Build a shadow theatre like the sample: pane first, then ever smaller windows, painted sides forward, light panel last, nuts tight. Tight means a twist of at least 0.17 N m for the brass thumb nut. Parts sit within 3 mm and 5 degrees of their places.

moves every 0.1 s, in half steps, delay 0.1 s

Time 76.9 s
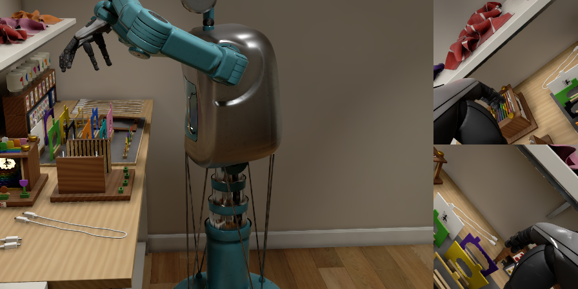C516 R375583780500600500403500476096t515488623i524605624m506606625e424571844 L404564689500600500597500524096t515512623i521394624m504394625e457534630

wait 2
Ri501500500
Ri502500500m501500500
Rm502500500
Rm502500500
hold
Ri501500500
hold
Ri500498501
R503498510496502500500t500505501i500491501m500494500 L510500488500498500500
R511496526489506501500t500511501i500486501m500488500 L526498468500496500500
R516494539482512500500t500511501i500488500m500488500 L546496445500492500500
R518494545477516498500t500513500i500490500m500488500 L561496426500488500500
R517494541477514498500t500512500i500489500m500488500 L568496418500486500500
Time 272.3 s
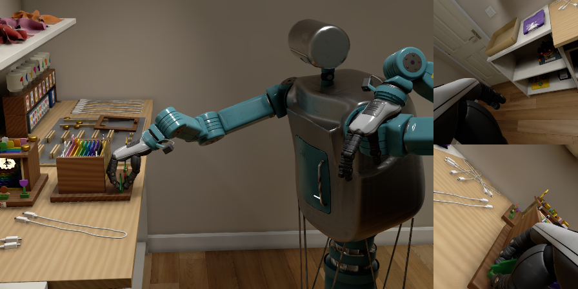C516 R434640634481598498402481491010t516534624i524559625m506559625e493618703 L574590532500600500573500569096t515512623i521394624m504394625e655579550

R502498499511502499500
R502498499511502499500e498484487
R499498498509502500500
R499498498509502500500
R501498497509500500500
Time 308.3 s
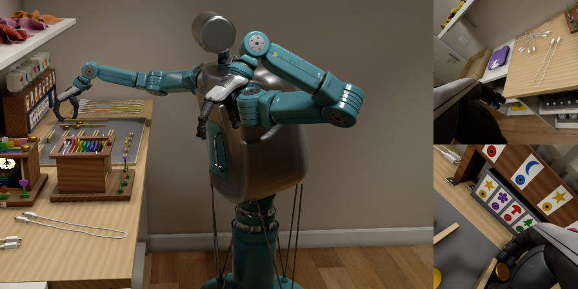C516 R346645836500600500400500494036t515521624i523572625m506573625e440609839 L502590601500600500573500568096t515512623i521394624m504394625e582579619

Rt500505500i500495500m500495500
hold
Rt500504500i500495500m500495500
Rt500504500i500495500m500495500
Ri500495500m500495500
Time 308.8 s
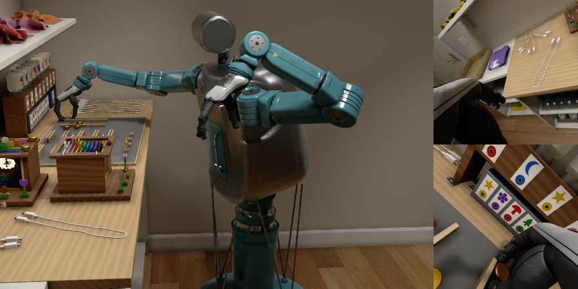C516 R346645836500600500400500494022t515528624i523565625m506565625e440609839 L502590601500600500573500568096t515512623i521394624m504394625e582579619

Rt500504500i500495500m500495500
Rt500501500i501500500m500495500
Rt500503499i500498499m500499499
Rt500509497i499496498m500497498
Rt501515496i499492498m500495497
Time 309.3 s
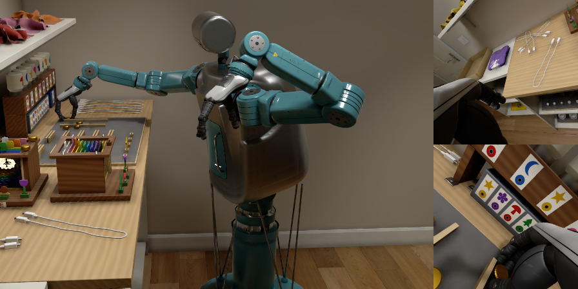C516 R346645836500600500400500494019t516529624i524563625m506563625e440609839 L502590601500600500573500568096t515512623i521394624m504394625e582579619

Rt501514496m500493497
R500496500t501511497i499493498
R500480500t500507498i499494498m500495498
R500464500
R500458500t500508498i499495499
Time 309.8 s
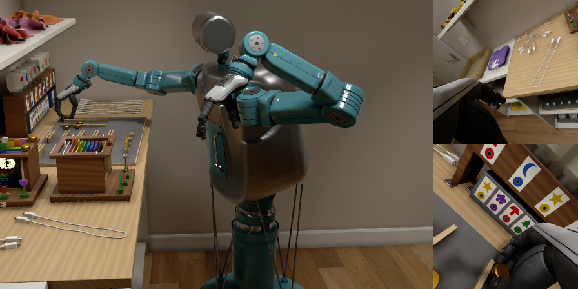C516 R345641836500600500400500494017t516530624i524562625m507563625e439608839 L502590601500600500573500568096t515512623i521394624m504394625e582579619

R500466500i499496499
R500480500
hold
hold
hold
Re503490505
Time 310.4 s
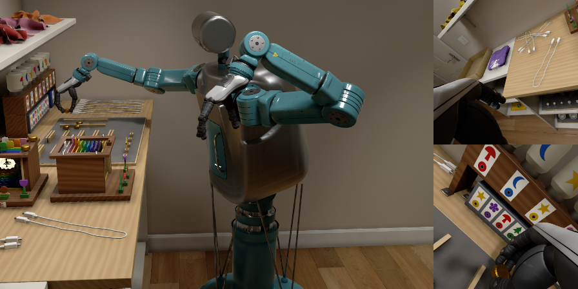C516 R345636836500600500400500494017t516530624i524562625m507563625e439606838 L502590601500600500573500568096t515512623i521394624m504394625e582579619

Re505480509
R500498500e505474511
Re505474511
Re505476509
Re504476507
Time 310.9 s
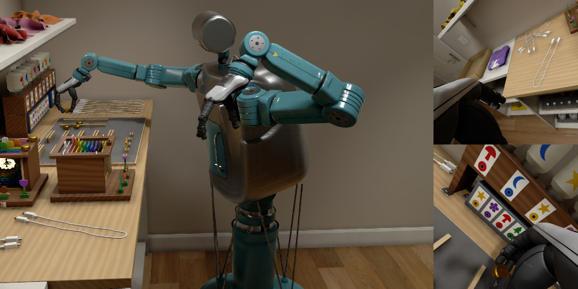C516 R345636836500600500400500494017t516530624i524562625m507563625e440600841 L502590601500600500573500568096t515512623i521394624m504394625e582579619

Re505476506
Re505480504
Re502480504
Re499478503
Re504480503
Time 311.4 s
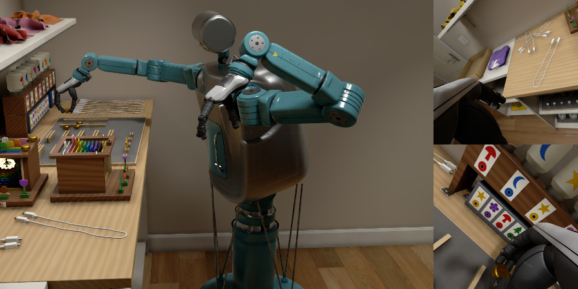C516 R345636836500600500400500494017t516530624i524562625m507563625e441595842 L502590601500600500573500568096t515512623i521394624m504394625e582579619

Re501480502
Re503480501
R500500500e503480501
Re497478499
Re502478499
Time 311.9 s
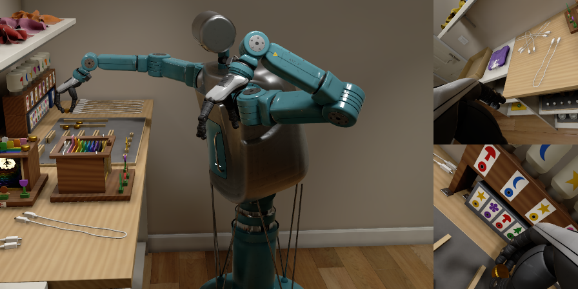C516 R345636836500600500400500494017t516530624i524562625m507563625e441589842 L502590601500600500573500568096t515512623i521394624m504394625e582579619

hold
Re499480498
hold
Re499486498
hold
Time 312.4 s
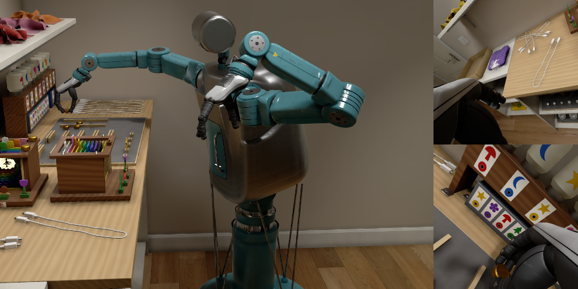C516 R345636836500600500400500494017t516530624i524562625m507563625e441585841 L502590601500600500573500568096t515512623i521394624m504394625e582579619

hold
hold
R511496478
R525490451500498500500
R535482424500492500500
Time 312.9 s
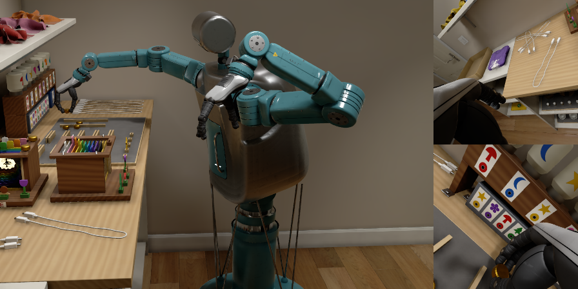C516 R347636832500600500400500494017t516530624i524562625m507563625e443584843 L501590601500600500573500568096t515512623i521394624m504394625e582579619

R544478406500486500500t501510497i499495498m499495498
R547478399500482500500t501512497i499494498m499494498
R547478399500480500500t502513496i499493498m499493497e506490504
R546478398499476498500e501486497
R548478397499474498500t501513496e496484493
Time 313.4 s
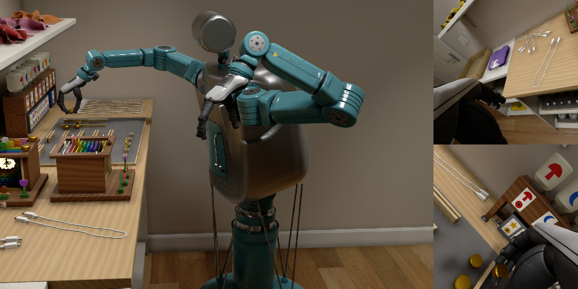C516 R358630807499600501402500479016t516531624i524562625m506562625e446583845 L502590601500600500573500568096t515512623i521394624m504394625e583578619

R548480397499474498500e493486490
R547478399499474498500e488482486
R547476399499472498500
R546476398500470500500t500511497i499494498m501494498
R546478398500470500500t499509498i499495499m501495499
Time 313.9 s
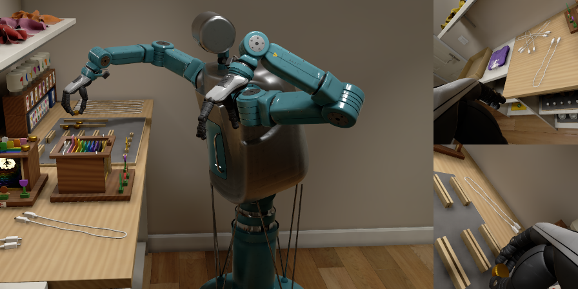C516 R371623776500600501412500453016t516531624i524562625m506562624e442578841 L502590601500600500573500568096t515512623i521394624m504394625e582579619

R547480399497470499500t499508498e476470467
R547480399497470499500t500509498
R547478399500470500500
R548478397500470500500
R546478398499470498500
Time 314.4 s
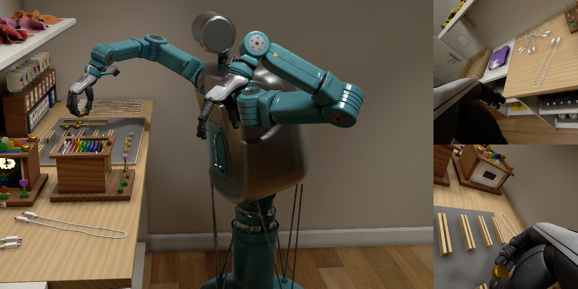C516 R383618749499600501428500431017t516530624i524561625m507563625e434570830 L502590601500600500573500568096t515512623i521394624m504394625e582579619

R547478399499470498500e472470440
R547478399498470501500e474470437
R546478398498472501500e475472430
R546480398499474498500e476476422
R546478398500474500500e480478422
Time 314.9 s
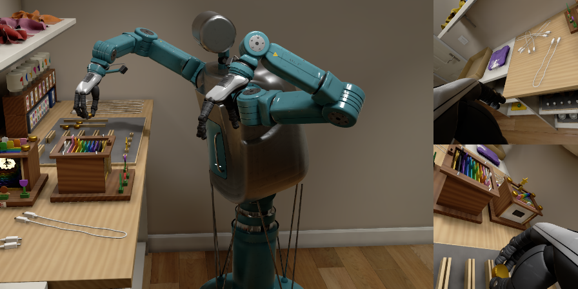C516 R394613724500600500447500415017t516530624i524561625m507563625e427563812 L502590601500600500573500568096t515512623i521394624m504394625e582579619

R547478399500476500500e484482421
R547478399498478501500e487484414
R547478399497480499500e494484413
R545480405497484499500
R541482414500488500500
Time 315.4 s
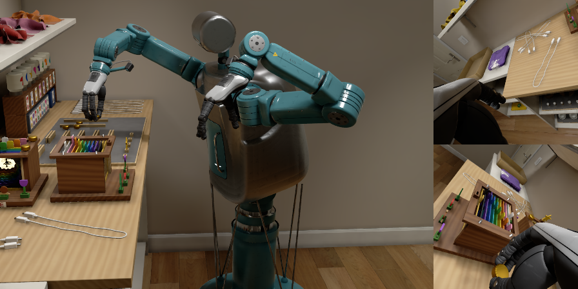C516 R407606694500600500467500406017t516530624i524561625m507563625e424558789 L502590601500600500573500568096t515512623i521394624m504394625e582579619

R530486435
R519490459
R508496480
hold
R500500500
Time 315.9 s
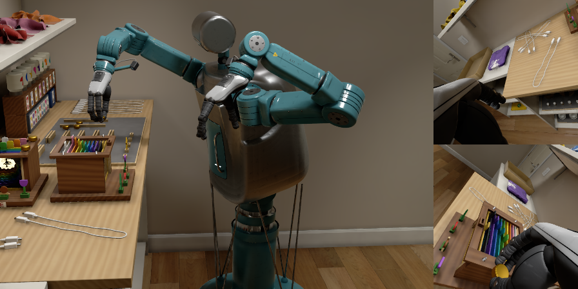C516 R412604683500600500469500405017t516530624i524561625m507563625e424557779 L502590601500600500573500568096t515512623i521394624m504394625e582579619

hold
hold
hold
B501504500
B502513500
R501500497500498500500 B505527500
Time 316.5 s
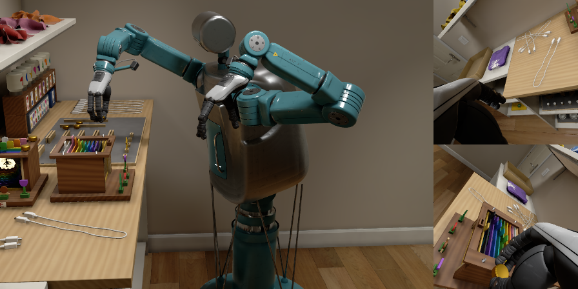C516 R412604680500600500469500405017t516530624i524561625m507563625e425557777 L502590598500600500573500568096t515512623i521394624m504394625e583579617

B508540501
B510550501
B511556501
R500500500 B511558501
B511555501
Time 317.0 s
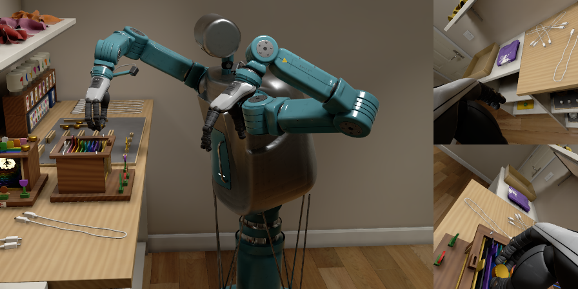C516 R416604650500600500470500405017t516530624i524561625m507563625e428558749 L506590568500600500573500569096t515512623i521394624m504394625e586579590

B510550500
B508541500
B505529500
B503515500
hold
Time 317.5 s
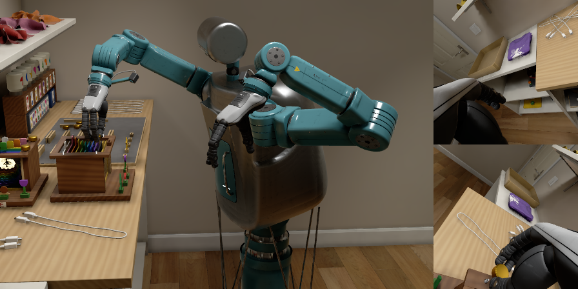C516 R418604632500600500470500405017t516530624i524561625m507563625e430558728 L509591551500600501573500569096t515512623i521394624m504394625e589579569

hold
hold
hold
hold
Rt502509497m499494497
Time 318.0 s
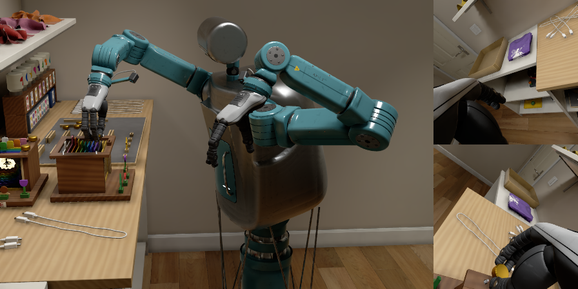C516 R418604633500600500470500405017t516530624i524561625m507563625e430558729 L508590552500600500573500569096t515512623i521394624m504394625e589579570

hold
hold
R500512500
R498522501
R496528502t500509498m501496498
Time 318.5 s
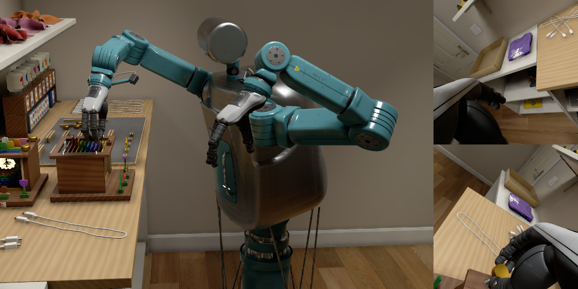C516 R418607633500600500470500405017t517530624i524562625m506562624e430558729 L508590552500600500573500569096t515512623i521394624m504394625e589579570

R497528499
R499524498
R500518500
R500514500
R500510500500502500500
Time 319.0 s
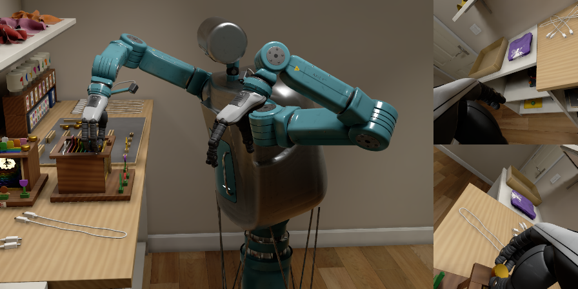C516 R418613633500600500470500405017t517530624i524562625m507562624e428561729 L508590552500600500573500569096t515512623i521394624m504394625e589579570

R500506500
hold
Rt499510498m499496499
hold
Rm500496499
hold
hold
R499502503
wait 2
R500500500500510500500t500510497m500495498
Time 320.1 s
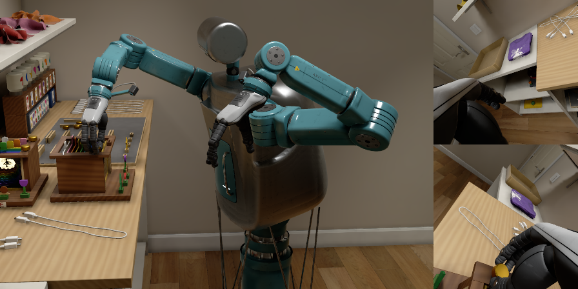C516 R417613634500600500469500405017t516530624i524562625m506563625e428561729 L508590551500600500573500569096t515512623i521394624m504394625e589579570

R500500500500528500500t500509497e516470492
R502500499502556499500t500508498m500496499
R503500501502580499500t500504499i499497499m500498499
R503500501500594500500t500505499m500497499e552440444
R501500502500598500500m500496499
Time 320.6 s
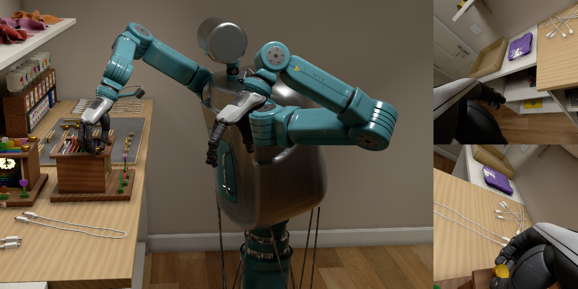C516 R418613633501600500424500435018t515530624i524562625m507564625e437549721 L508590551500600500573500569096t515512623i521394624m504394625e589579570

R500500500501600502500t501507498i499495498m500494498e543480422
R500502500501600502500t501506499i499496499m500495499e530506419
R502500499500600500500t500502500i500499500m500499500e510538418
R504500500500590500500t499500500i500501500m500501500e490566429
R503502501502522499500t500499500i500502500m500502500e460570484
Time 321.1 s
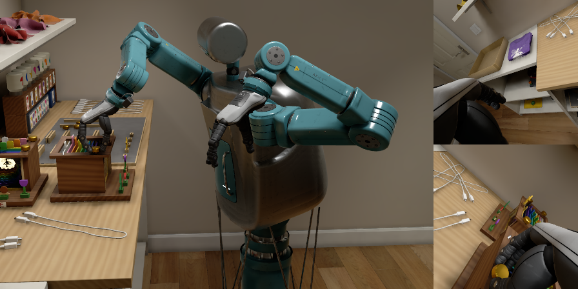C516 R418613633500600500402500521020t515530624i525564626m507565626e441554701 L508590551500600500573500569096t515512623i521394624m504394625e589579570

R501502502502444499500t500498500i500502500m500502500e440554549
R499500503499402498500t500497500i500502500m500502500
R501500502497394499500i500502500m500503500
R500500500498394501500i500503500m500501500
R498500501500394500500t500503500i499497500m500496500e467536575
